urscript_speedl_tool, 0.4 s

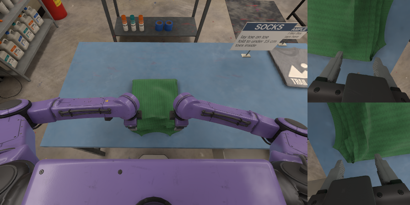R 113 630 220, -1 100 8, -2 -8 100, 70. L -96 632 221, 0 100 9, 2 9 -100, 70. Base. Head 0 63. Camera 1534, 0 89 45, 100 0 0

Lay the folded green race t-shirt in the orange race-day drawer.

speedl(in_tool([-0.001, 0.005, 0.060, 0.01, 0.00, 0.00]), a=5) # right
rq_move(64) # right
speedl(in_tool([-0.001, -0.005, 0.060, 0.00, 0.00, 0.00]), a=5) # left
rq_move(65) # left
set_base([0.000, 0.000, 0.000])
set_head([0.00, 0.00])
